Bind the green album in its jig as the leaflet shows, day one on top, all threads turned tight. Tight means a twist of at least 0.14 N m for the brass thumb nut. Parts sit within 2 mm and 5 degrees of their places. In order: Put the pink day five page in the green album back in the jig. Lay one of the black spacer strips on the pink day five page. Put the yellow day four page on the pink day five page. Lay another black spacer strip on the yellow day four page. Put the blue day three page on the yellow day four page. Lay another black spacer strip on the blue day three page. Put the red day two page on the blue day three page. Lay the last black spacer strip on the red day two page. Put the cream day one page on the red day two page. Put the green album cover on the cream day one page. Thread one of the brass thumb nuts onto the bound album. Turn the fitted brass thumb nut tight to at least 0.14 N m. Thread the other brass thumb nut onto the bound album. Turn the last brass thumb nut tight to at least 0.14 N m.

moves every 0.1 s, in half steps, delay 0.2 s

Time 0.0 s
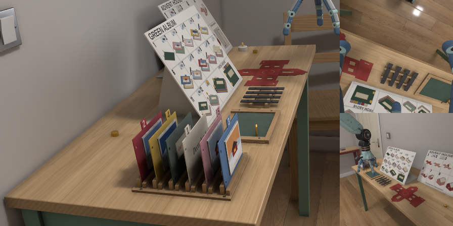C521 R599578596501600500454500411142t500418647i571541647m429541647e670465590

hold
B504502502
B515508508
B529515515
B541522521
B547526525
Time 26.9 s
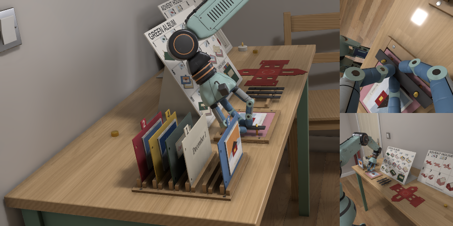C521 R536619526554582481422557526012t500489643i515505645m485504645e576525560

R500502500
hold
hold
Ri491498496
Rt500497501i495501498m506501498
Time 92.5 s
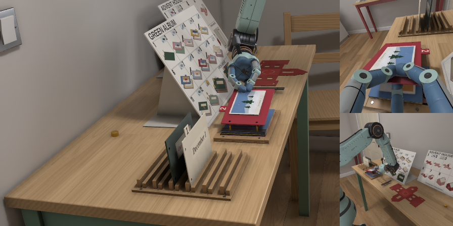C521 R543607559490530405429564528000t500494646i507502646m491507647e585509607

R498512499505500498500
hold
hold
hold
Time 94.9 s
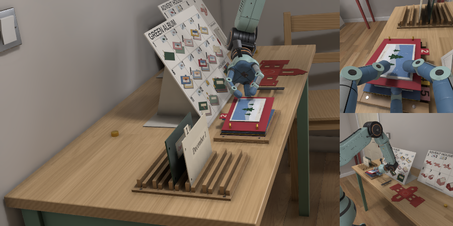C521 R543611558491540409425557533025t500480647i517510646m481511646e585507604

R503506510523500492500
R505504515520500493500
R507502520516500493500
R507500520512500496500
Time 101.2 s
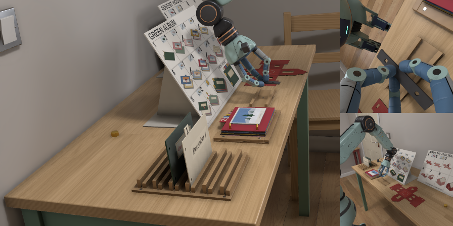C521 R558610585554582481423557528010t500491643i515505645m486504645e587499591

R457500411
R457502411
R457502411
R458502415
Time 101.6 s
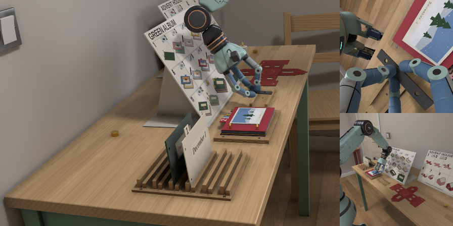C521 R549611568554582481423558528010t500491643i515505645m486504645e583505582

R462504421
R468508428
R477510444
R483510461
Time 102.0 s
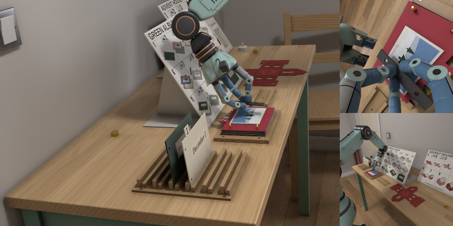C521 R540611549554582481423558528010t500491643i515505645m486504645e578514572

R492506477
hold
hold
hold
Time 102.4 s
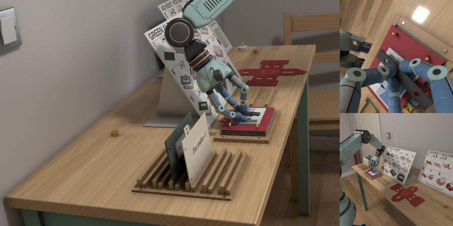C521 R535613537554582481423557528010t500491643i515505645m486504645e576520567

hold
R500504477497500497500
R503506454496498494500
R502508449498496495500
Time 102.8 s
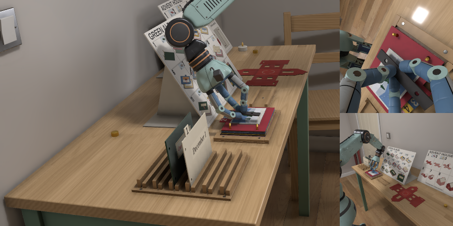C521 R535613537554582480423557528010t500491643i515505645m486504645e576520567

R502506460498496495500
R501504475497498497500
R501504485
R500506494
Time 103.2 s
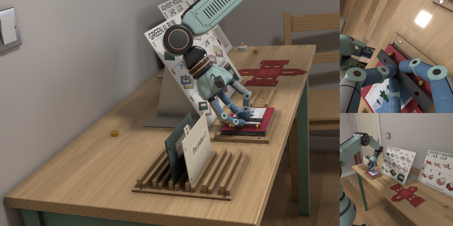C521 R536614528558579480425561525010t500491643i515505645m486504645e575526562

R500506500
R501506503
R501506503
R500508500
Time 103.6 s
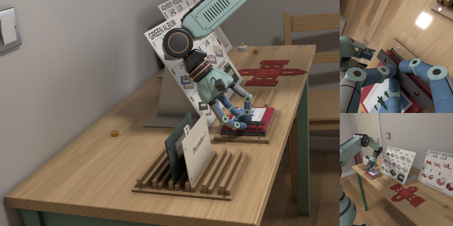C521 R536615526558579479425562525010t500491643i515505645m486504645e575528561

R500510500
R500508500m510499496
hold
R500502500
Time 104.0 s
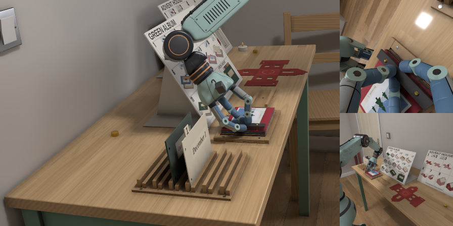C521 R536617526558579479425562525010t500491643i515505645m486504645e574529561

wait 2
Ri494499498m505500498
Ri499500500m501500500
Rt500498500i502501500m498501500
Rt500495500i503502500m496503500
Rt500489502i506506500m492506501
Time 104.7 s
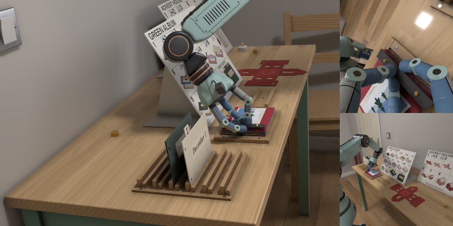C521 R536617526558579479425562525011t500491643i516505645m486504645e574529561

Rt500488503i507508501m491509502
Rt500490503i504505501m490511503
Rt500494502i501503501m490512504
Rt500496501m491512504
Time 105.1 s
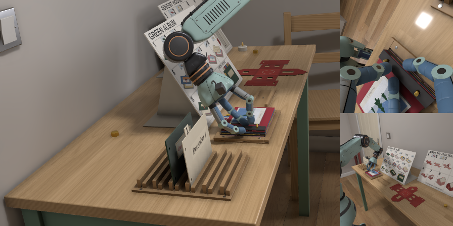C521 R536617526558579479425562525024t500481644i521510645m482505644e574529561

R500502500m491513504
Rm491514504
Rm491515504
Rm491515505
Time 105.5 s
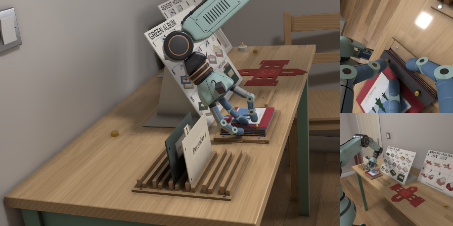C521 R536617526558579479425562525033t500475646i523513646m479508644e574529561

R499504502m491516505
Rm491516505
Rm491516505
R502506501m491516505
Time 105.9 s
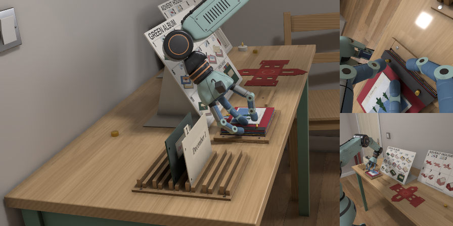C521 R536616526558579479425562525035t500474646i522513646m478510645e574529561

R502504501m491517505
R500500500
R500492500m490516504
R499482502497500501500t500505500i496498500m503501501
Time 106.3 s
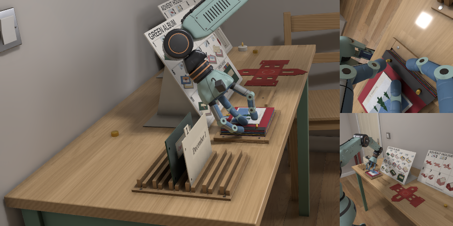C521 R536616526558579479425562525035t500474646i522513646m478512646e575528561

R497472501495498507500m506495499
R494470498490496515500i496498500m508490498
R492474493484494526500t500505500i496498500m507492498
R490480494478492534500i496498500m505495499
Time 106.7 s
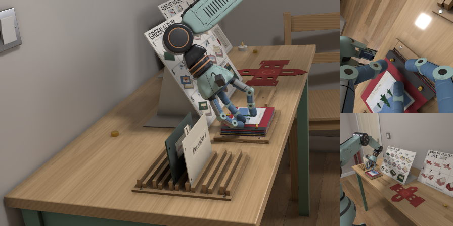C521 R536613526558579479425561524036t500477646i521512646m476518649e576524561

R488486493474490539500t500502500i498499500m502499499
R486492492473490543500t500506498i492495497m509495496
R485492490473490543500t500501500i498499500m501500500
R487492491473490543500t500505498i493496497m507496497
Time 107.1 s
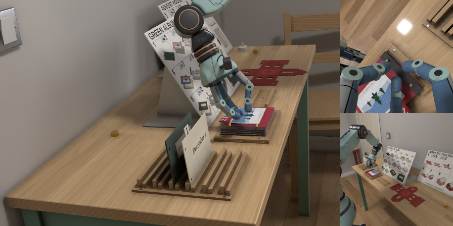C521 R533608524538587468410543510020t500482646i516509646m485509647e582509565

R486492492470490544500t500499501i501501501m498501501
R486494492470488544500i502501501m497501501
R486494492473488543500m496502502
R486494492473490543500
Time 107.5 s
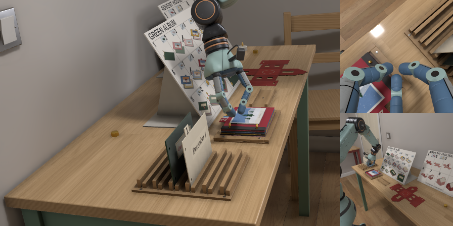C521 R530607522516587454401517498010t500486645i511506645m489506645e588498570

R486494492472490545500
R486496492472490545500t500499500
R484496492472490545500
R484496492472488545500
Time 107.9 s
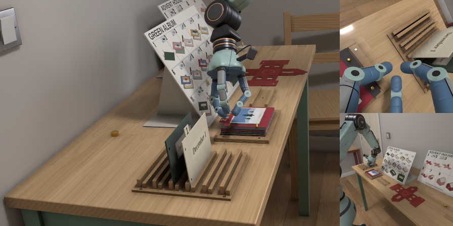C521 R526605519490575434403479490016t500484646i514508646m486508646e590495574

R482496491472488545500
R482496491470490544500
R483498489471490542500
R483500487474492539500
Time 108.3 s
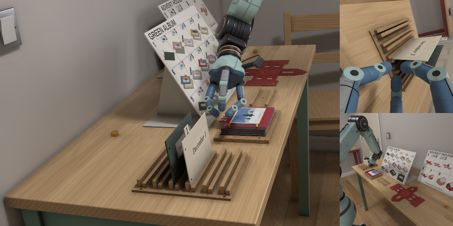C521 R522603517476557421414450490016t500483646i514508646m486508646e587498577

R483504483481492533500
R485506477487494523500
R489510474491498512500
R493508478
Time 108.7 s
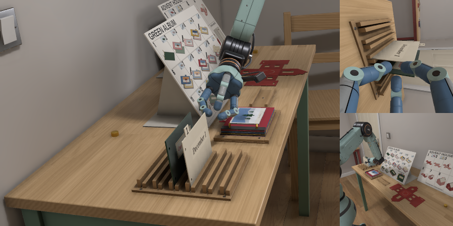C521 R518603514469532411433426497017t500483646i514508646m486508646e581508578

R498504489
R499502497
hold
hold
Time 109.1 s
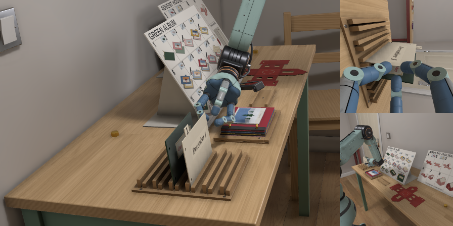C521 R516604510468525409439421500017t500483646i514508646m486508646e579513576

R497502492
R494506483
R490508477
R489508474
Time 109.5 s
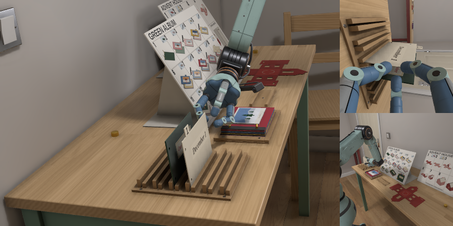C521 R516604509468525409439421500017t500483646i514508646m486508646e578513575

R491508473
R492508476
R493506478
R494504483
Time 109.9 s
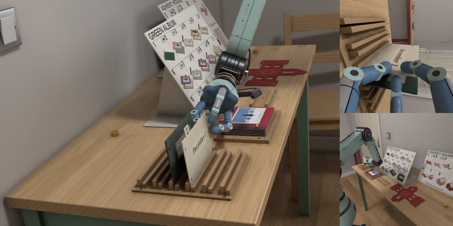C521 R513606503468525409439421500017t500483646i514508646m486508646e577516572

hold
R497500497
Rm497502501
Rt500505500i496498500m503499501
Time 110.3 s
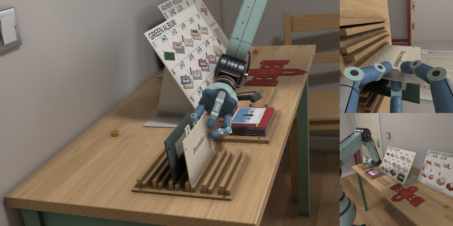C521 R513607500468525409439421500015t500483646i514508646m488507646e577517570

hold
hold
Rt500505500i496498500m504497500
Ri496498500m505497500
Rt500505500i496498500m501499499
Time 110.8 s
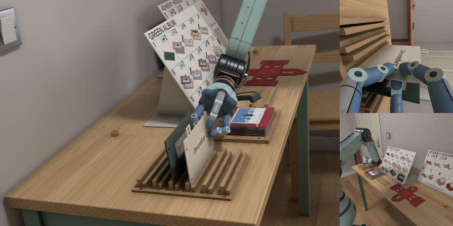C521 R512607500468525409439421500008t500488646i511506646m490506647e577517570

Rt500499500i495497500m500500499
Ri495497500
Rt500505498i495497497m509495496
Rt500514493i485492489m519489489
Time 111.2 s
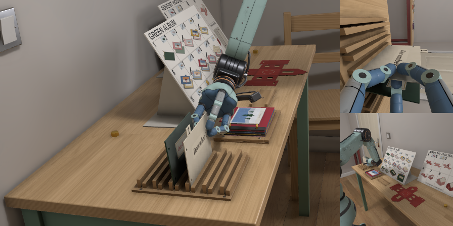C521 R512607500468525409439421500004t500491647i508504647m490506647e577517570

Rt500521488i477488481m526485481
Rt500521487i475487479m527484479
hold
Ri476487480
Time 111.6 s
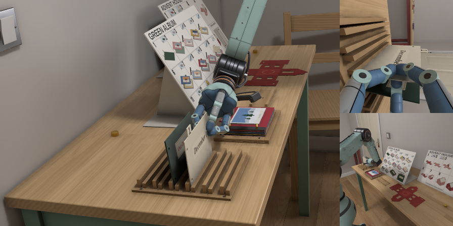C521 R512607500468525409439421500000t500493646i506502646m493505647e577517570

hold
Rm526484479
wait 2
R499486502
R500470506
R505458521
R511452538
R519448561
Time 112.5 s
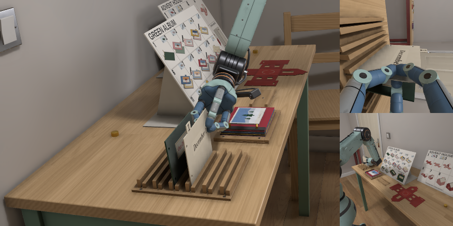C521 R512604500468525409439421500000t500493646i506502646m493505647e578515570

R525452580
R531462593
R534472596500498500500
R537480598
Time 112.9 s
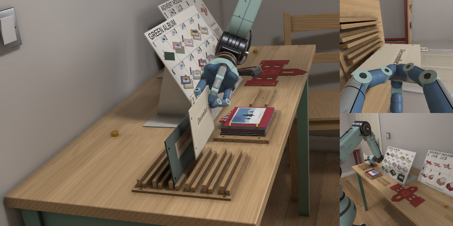C521 R516593513467525409439421500000t500493646i506502646m493505646e583504578

R537488598500498496500
R536496591497500486500
R534502578492502476500
R533508564489504462500
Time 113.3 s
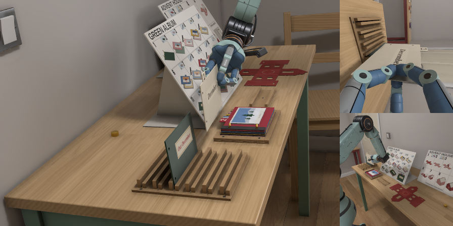C521 R524588534468525409438421500000t500493646i506502646m493505646e589498590

R530514555489506451500
R530516550487506444500
R530516546487506444500
R530516546487506446500
